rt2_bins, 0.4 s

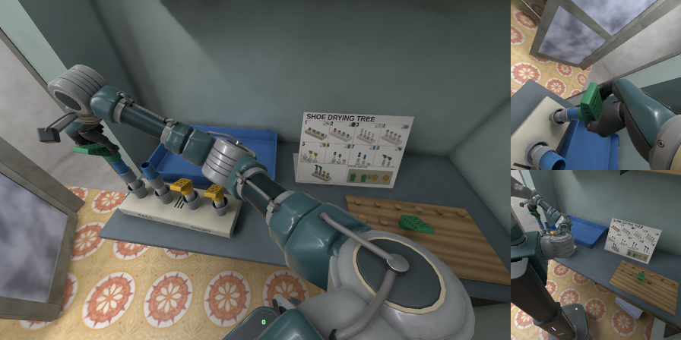R 707 62 1116, 13 -14 -98, 75 66 1, 41, tips 15 19 124, 24 75 125, 6 75 125, -10 43 56, -22 42 51. Base. Head -37 48. Camera 118 -49 1476, 53 -40 -75, -60 -80 0

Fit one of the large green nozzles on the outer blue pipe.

0 128 128 116 128 128 128 184 128 128 128 128 128 128 128 128 128 128 128 128 128 128 128 128 128 128 128 128
